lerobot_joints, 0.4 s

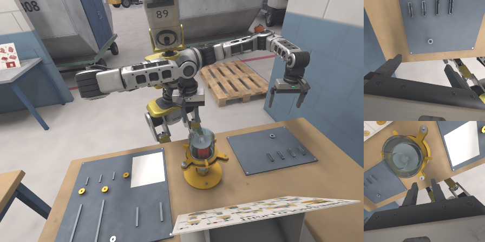R joints 118 34 -98 110 -66 89 -71, 376 -98 249, 1 0 -100, -56 -83 -1, 34. L joints 111 60 -109 91 -79 89 -9, 466 347 178, 0 0 -100, -62 -79 0, 110. Torso joints 368. Base. Camera 850 -358 676, -71 33 -63, 49 87 -10
{"right_j1.pos": 117.9, "right_j2.pos": 33.7, "right_j3.pos": -98.1, "right_j4.pos": 109.9, "right_j5.pos": -66.1, "right_j6.pos": 89.3, "right_j7.pos": -71.5, "right_grip.pos": 31, "left_j1.pos": 111.3, "left_j2.pos": 60.1, "left_j3.pos": -109.2, "left_j4.pos": 91.2, "left_j5.pos": -79.3, "left_j6.pos": 89.4, "left_j7.pos": -8.9, "left_grip.pos": 100, "t1.pos": 367.7, "forward.pos": 0.0, "left.pos": 0.0, "turn_left.pos": 0.0}

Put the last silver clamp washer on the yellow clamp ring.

{"right_j1.pos": 119.2, "right_j2.pos": 44.9, "right_j3.pos": -102.5, "right_j4.pos": 108.2, "right_j5.pos": -68.0, "right_j6.pos": 92.2, "right_j7.pos": -68.3, "right_grip.pos": 31, "left_j1.pos": 111.2, "left_j2.pos": 60.1, "left_j3.pos": -109.3, "left_j4.pos": 91.2, "left_j5.pos": -79.4, "left_j6.pos": 89.2, "left_j7.pos": -8.9, "left_grip.pos": 100, "t1.pos": 368.6, "forward.pos": -0.2, "left.pos": 0.0, "turn_left.pos": 0.0}
